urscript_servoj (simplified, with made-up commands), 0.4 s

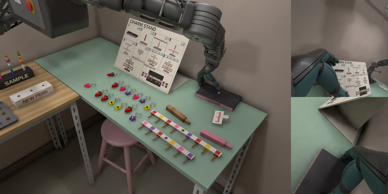R joints 65 53 -105 70 -81 33 101, 551 -409 37, 24 -41 -88, 14 91 -39, 93, tips 15 -5 124, 21 102 125, 4 103 125, -12 103 121. L joints -52 4 40 140 109 -69 -29, 242 255 311, 15 -84 -52, -92 7 -38, 96, tips 15 12 123, 21 -106 124, 4 -106 125, -13 -107 122. Torso joints 496. Base. Camera -387 -844 724, 57 55 -61, 69 -72 0
right: servoj([1.1413, 0.9303, -1.8381, 1.2217, -1.4144, 0.5836, 1.7575])
right: rq_move(8)
right: set_thumb([0.015, -0.005, 0.124])
right: set_index([0.021, 0.102, 0.125])
right: set_middle([0.004, 0.103, 0.125])
right: set_ring([-0.012, 0.103, 0.121])
left: servoj([-0.9161, 0.0732, 0.6971, 2.4471, 1.9066, -1.2067, -0.5003])
left: rq_move(0)
left: set_thumb([0.015, 0.012, 0.123])
left: set_index([0.021, -0.106, 0.124])
left: set_middle([0.004, -0.106, 0.125])
left: set_ring([-0.013, -0.107, 0.122])
set_torso([0.496])
set_base([0.000, 0.000, 0.0000])

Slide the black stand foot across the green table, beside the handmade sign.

right: servoj([1.1013, 0.9876, -1.7866, 1.1539, -1.3213, 0.6187, 1.5848])
right: rq_move(18)
right: set_thumb([0.015, -0.006, 0.124])
right: set_index([0.020, 0.097, 0.126])
right: set_middle([0.004, 0.096, 0.125])
right: set_ring([-0.013, 0.096, 0.122])
set_base([0.000, 0.000, 0.0013])
